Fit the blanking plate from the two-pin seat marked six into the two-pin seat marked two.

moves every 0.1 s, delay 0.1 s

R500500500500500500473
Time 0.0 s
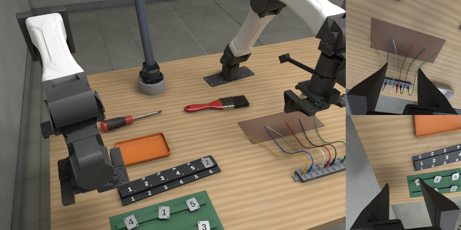C542 R460635350501600503589498546075 L592637415498600500589502545075

R503498501500497500500
R509496503499493499500
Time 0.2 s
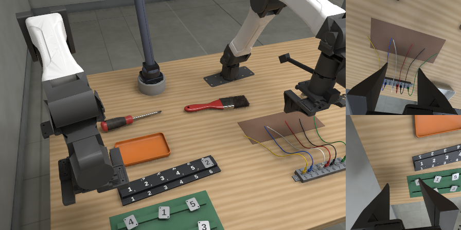C542 R461635350501600503589498546062 L592637415498600500589502545075

R520496506498485499500
R535499508497477498500
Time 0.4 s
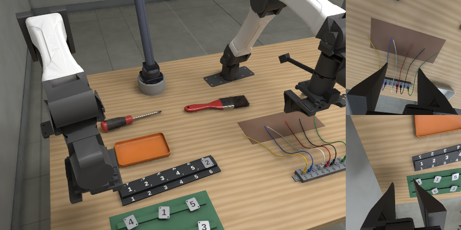C542 R461635351501600503588498547048 L592637415498600500589502545075

R550501514497467498500
R561502519496459498500
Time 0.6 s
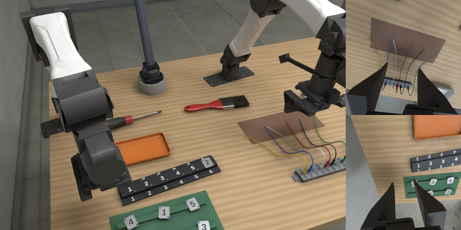C542 R465635353501600503583498555048 L592637415498600500589502545075

R568505521496453498500
R571509523496449500500
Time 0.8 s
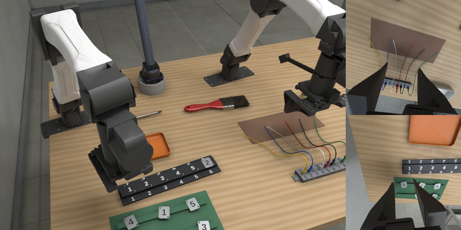C542 R474634357502600501572498570048 L592637415498600500589502545075

R570513526496446501500
R568516529497444502500
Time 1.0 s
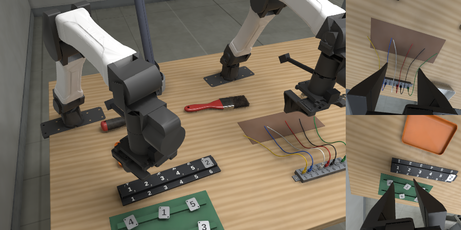C542 R484635361502600501553498584048 L592637415498600500589502545075

R565517529498445502500
R564517527498446502500
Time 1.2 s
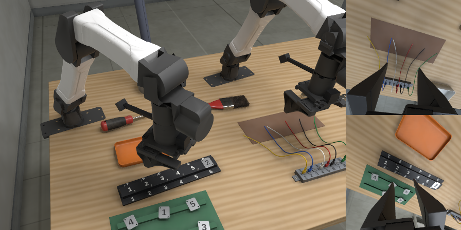C542 R494637367502600501530499595048 L592637415498600500589502545075

R561517523497449501500
R556517521498453502500
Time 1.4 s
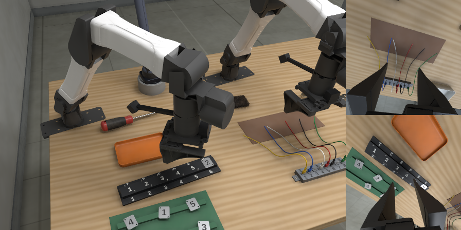C542 R504639372503600500506500600048 L592637415498600500589502545075

R547516519498458502500
R541515516498463502500
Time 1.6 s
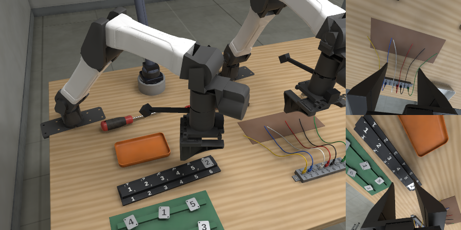C542 R512641376503600500485501599048 L592637415498600500589502545075

R533516513498468503500
R526518510499474504500
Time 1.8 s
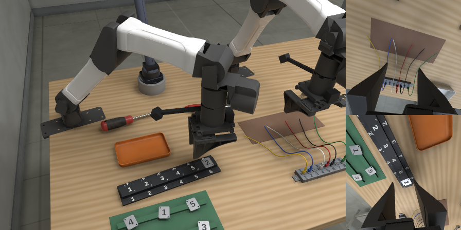C542 R519643379504600500469501595048 L592637415498600500589502545075

R522519506498480503500
R519520502498485502500
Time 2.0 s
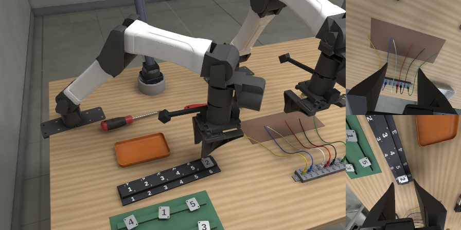C542 R523644381504600500458502591048 L592637415498600500589502545075

R512522500
R507523499499493503500
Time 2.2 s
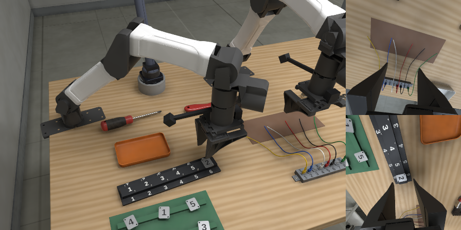C542 R525647382503600500453501588048 L592637415498600500589502545075

R505521498499495503500
R503519498
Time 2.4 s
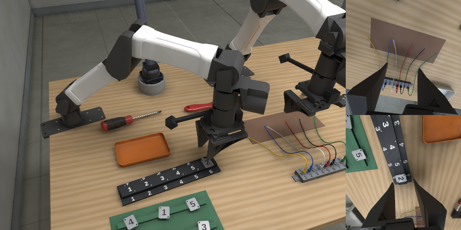C542 R526648382503600500450501587048 L592637415498600500589502545075

hold
hold
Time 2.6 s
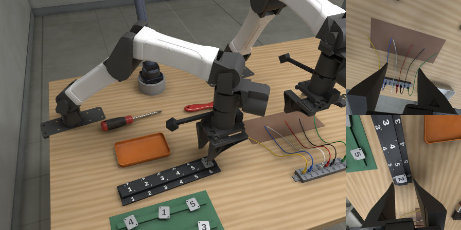C542 R526650382502600500450501586048 L592637415498600500589502545075

hold
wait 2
R504512497501500500500
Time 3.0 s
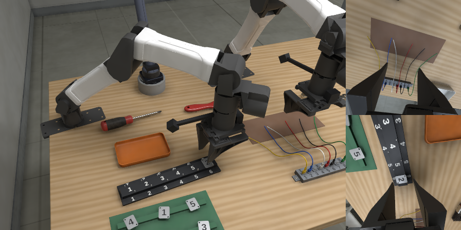C542 R526650382502600500449501586048 L592637415498600500589502545075

R507514495502501498500
R508518494503500498500
R509522495
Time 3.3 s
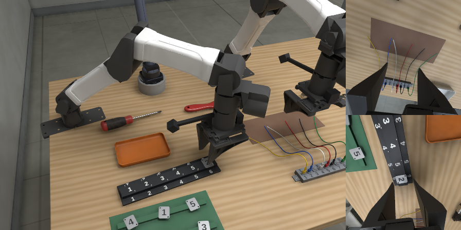C542 R527651381502600500450501587048 L592637415498600500589502545075

R509523495504499499500
R507524495
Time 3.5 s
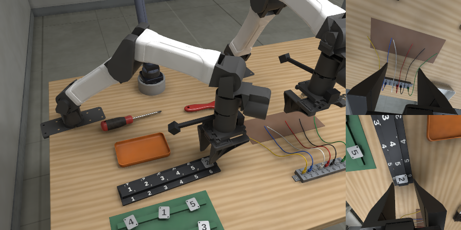C542 R527652381503600501450500587048 L592637415498600500589502545075

R504525496504499501500
R501524498503499502500
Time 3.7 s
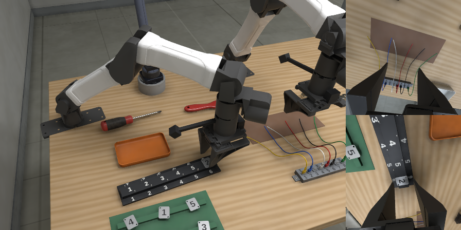C542 R528655381502600503450499586048 L592637415498600500589502545075

R501520499
R500517499
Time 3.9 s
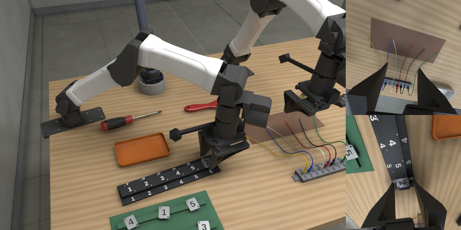C542 R528657380502600503450498586048 L592637415498600500589502545075

R500515499
hold
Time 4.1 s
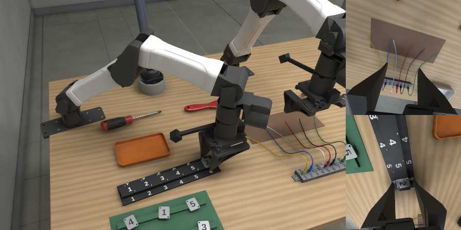C542 R528657380502600503450498586048 L592637415498600500589502545075

R498514500503500502500
R498514500
hold
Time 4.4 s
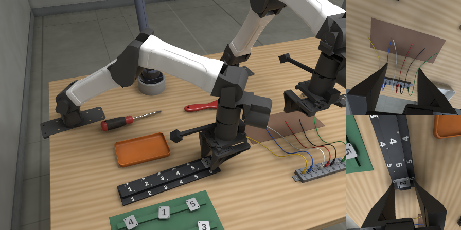C542 R528657380502600503450499586048 L592637415498600500589502545075

hold
hold
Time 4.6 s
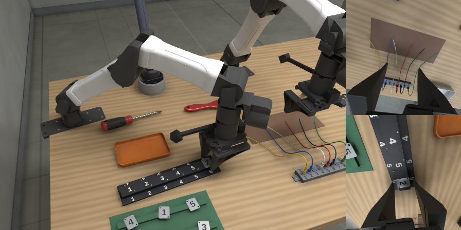C542 R528658380502600503450498586048 L592637415498600500589502545075

hold
R499507499501500501489
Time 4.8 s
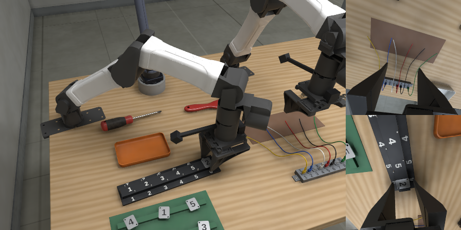C542 R528658380502600504450498586048 L592637415498600500589502545075

R500503499501500500484
R500500500500500500500
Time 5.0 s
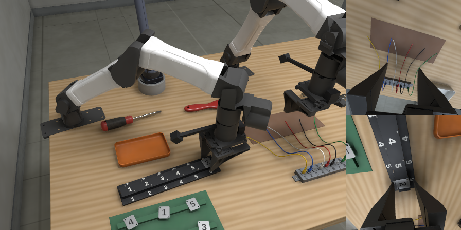C542 R528658380502600504450498586048 L592637415498600500589502545075

R501498500500500500495
R501496500499500499500
